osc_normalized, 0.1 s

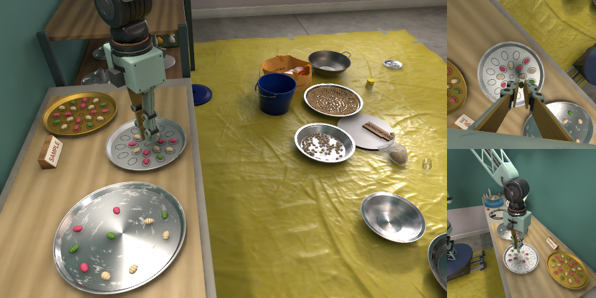R 648 658 84, -1 1 -100, -80 -60 1, 14. Camera -53 538 658, 73 -8 -68, -11 -99 0

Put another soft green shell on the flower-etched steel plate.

[0.106, -0.072, -0.017, -0.010, 0.002, -0.024, 0.84]
